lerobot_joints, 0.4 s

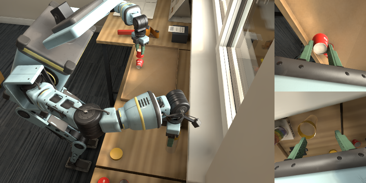R joints 132 32 -92 56 96 -98 24, 658 -301 173, -1 1 -100, 0 -100 -1, 78. L joints 119 74 -86 123 90 -91 101, 420 354 81, 0 0 -100, 79 -62 0, 39. Torso joints 334. Base. Camera 614 -846 1002, -12 67 -73, 98 17 0
{"right_j1.pos": 132.1, "right_j2.pos": 31.8, "right_j3.pos": -91.9, "right_j4.pos": 56.1, "right_j5.pos": 95.7, "right_j6.pos": -97.7, "right_j7.pos": 24.4, "right_grip.pos": 71, "left_j1.pos": 119.2, "left_j2.pos": 74.5, "left_j3.pos": -86.3, "left_j4.pos": 123.0, "left_j5.pos": 90.0, "left_j6.pos": -91.3, "left_j7.pos": 100.5, "left_grip.pos": 35, "t1.pos": 334.3, "forward.pos": 0.0, "left.pos": 0.0, "turn_left.pos": 0.0}

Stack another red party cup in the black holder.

{"right_j1.pos": 131.7, "right_j2.pos": 31.8, "right_j3.pos": -91.9, "right_j4.pos": 56.0, "right_j5.pos": 95.7, "right_j6.pos": -97.5, "right_j7.pos": 24.3, "right_grip.pos": 71, "left_j1.pos": 124.8, "left_j2.pos": 66.3, "left_j3.pos": -82.1, "left_j4.pos": 122.7, "left_j5.pos": 96.8, "left_j6.pos": -98.2, "left_j7.pos": 106.0, "left_grip.pos": 35, "t1.pos": 336.9, "forward.pos": 0.0, "left.pos": 0.1, "turn_left.pos": 0.0}
